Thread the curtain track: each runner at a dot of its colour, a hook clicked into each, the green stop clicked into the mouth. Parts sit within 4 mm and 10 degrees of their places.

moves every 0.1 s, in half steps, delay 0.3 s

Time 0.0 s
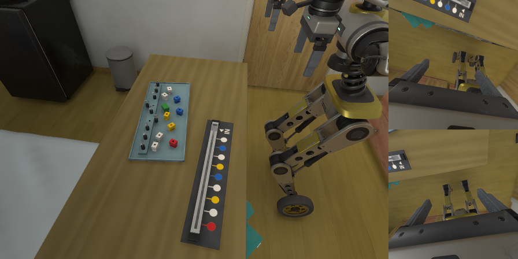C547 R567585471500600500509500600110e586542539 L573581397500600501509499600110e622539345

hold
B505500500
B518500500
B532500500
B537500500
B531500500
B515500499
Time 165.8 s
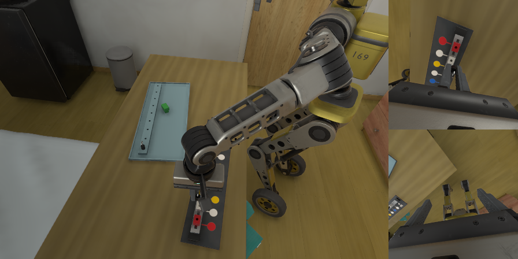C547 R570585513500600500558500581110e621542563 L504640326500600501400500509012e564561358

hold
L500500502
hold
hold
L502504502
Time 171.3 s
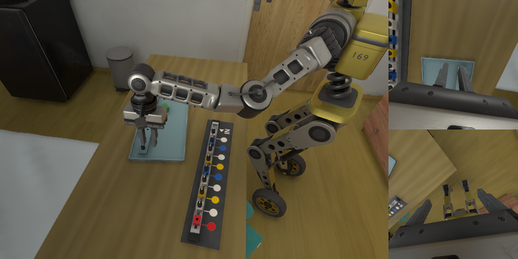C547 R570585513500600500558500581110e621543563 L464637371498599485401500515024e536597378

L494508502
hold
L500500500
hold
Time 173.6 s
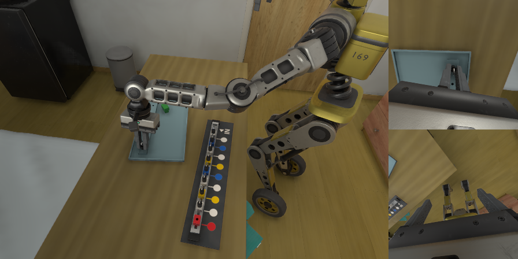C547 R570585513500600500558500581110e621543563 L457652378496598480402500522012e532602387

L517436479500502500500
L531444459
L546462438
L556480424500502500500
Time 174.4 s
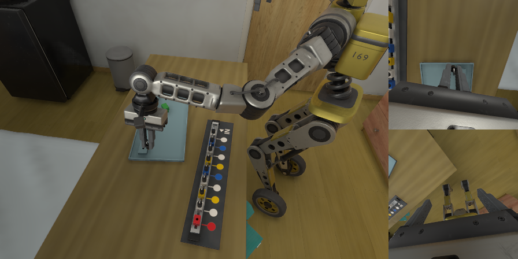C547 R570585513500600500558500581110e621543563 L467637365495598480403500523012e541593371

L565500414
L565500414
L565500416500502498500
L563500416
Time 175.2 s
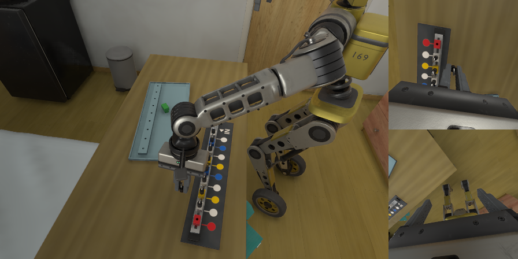C547 R570585513500600500558500581110e621543563 L494637329494598480403500526012e563559359

L510520488
L502520498500502498500
L500512500
L500506500
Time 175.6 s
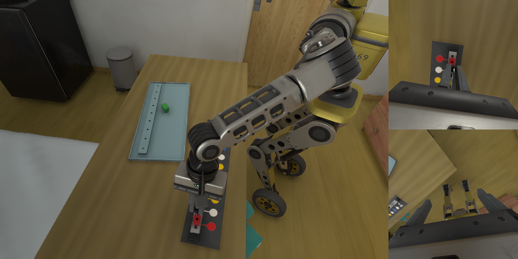C547 R570585513500600500558500581110e621543563 L503639318494598480404499526012e567559357

hold
hold
hold
L498504498
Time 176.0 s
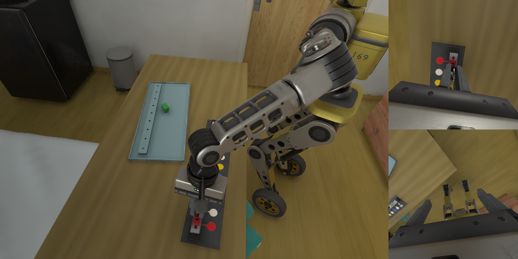C547 R570585513500600500558500581110e621543563 L503642317494598480404500527012e566560357

L498508496
L500510496
L500510498
L500510500
L500512500
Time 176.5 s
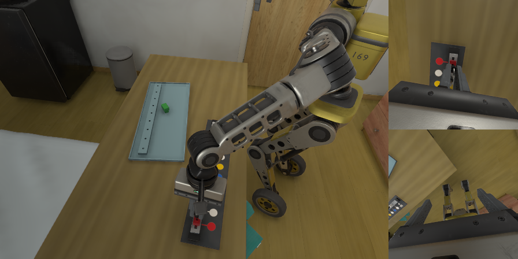C547 R570585513500600500558500581110e621543563 L503643317495598480404500527012e565561357

L500512500
L500512500
L500510500
L500510500
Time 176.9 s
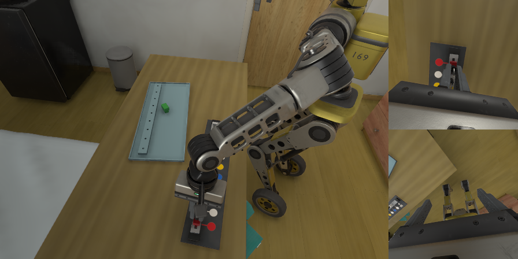C547 R570585513500600500558500581110e621543563 L503646317494598480404500527012e565562357

L500512500
L500514500
L500516500
L500510500
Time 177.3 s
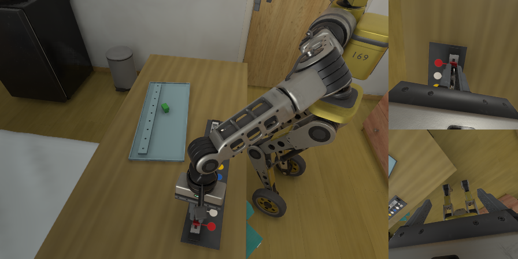C547 R570585513500600500558500581110e621543563 L503647317494598480404500527012e564563357

L500506500
L500502500
L500496500
hold
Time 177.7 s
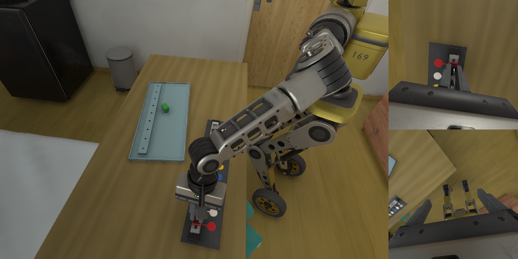C547 R570585514500600500558500581110e621542563 L503648317494598480404500527012e564563357

L500496500
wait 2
L500502500
L500506500
hold
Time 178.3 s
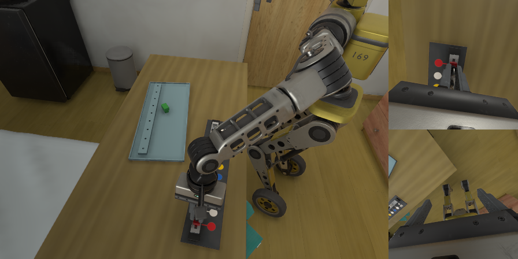C547 R570585513500600500558500581110e621543563 L503647317495598480404500527012e564563357

L500502500500500500520
hold
hold
hold
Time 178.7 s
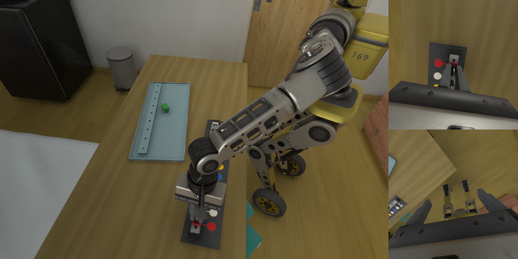C547 R570585513500600500558500581110e621542563 L503648317494598480404500527012e564563357

L500498500
L500488500
L498472502
L496452512500496500500
L495438524502490500500
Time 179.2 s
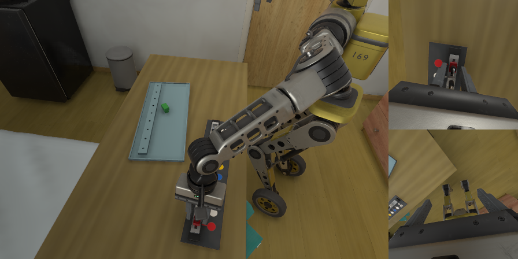C547 R570585513500600500558500581110e621543563 L503648317494598480404500527032e564563357

L488446546504486500500
L480464569506486498500
L477484585504484498500
L475496593504482500500e488492508
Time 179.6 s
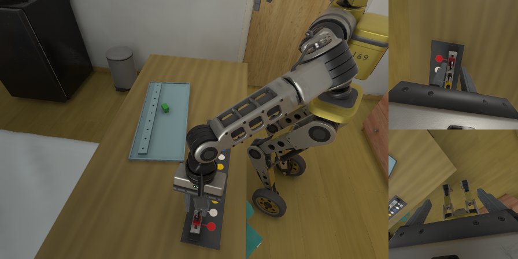C547 R570585513500600500558500581110e621543563 L502638319495598480403500524032e566558358

L473500597506484500500
L473500597506484500500
L473502597506484500500
L473500597506484500500
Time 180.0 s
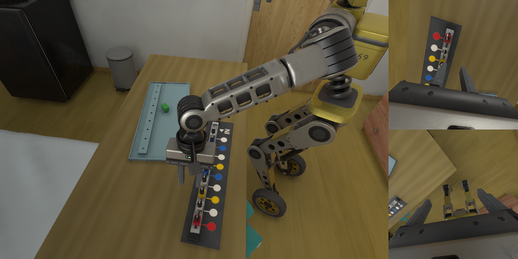C547 R570585513500600500558500581110e621542563 L497633337498598483401500512032e565554360

L473500597504482500500
L473502595504482500500
L473502595506484502500
L473500595506484502500
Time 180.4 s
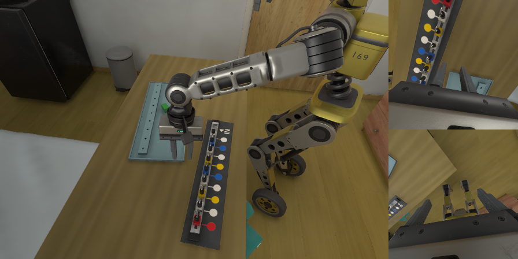C547 R570585513500600500558500581110e621542563 L491633358500599487400500500032e560555362

L475500587504486502500
L478500575504488502500
L480500567504488502500
L480502563504488502500
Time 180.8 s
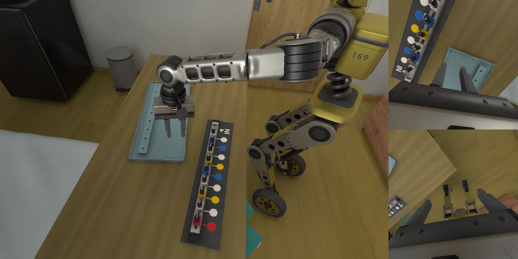C547 R570585513500600500558500581110e621542563 L486634379501600490401500487032e552561365

L480506563504488500500e467468541
L480508569504490502500e464450553
L477516581504488502500e460462561
L475528591506484502500
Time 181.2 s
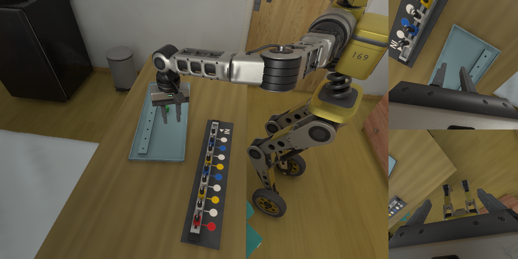C547 R570585513500600500558500581110e621542563 L482634394502600492403500478032e545568368

L473538595506484502500
L475540591506484502500
L480536575506484502500
L484528555504484504500
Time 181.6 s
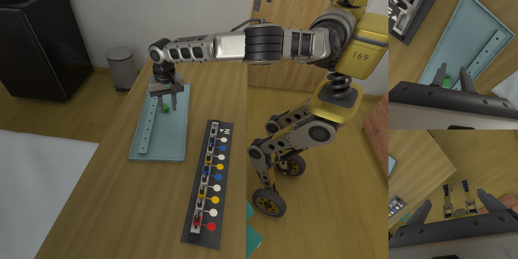C547 R570585513500600500558500581110e621542563 L477638411501600495405500468032e536559382

L491518530504488504500
L496510512502494502500
L498504502502498500500
hold
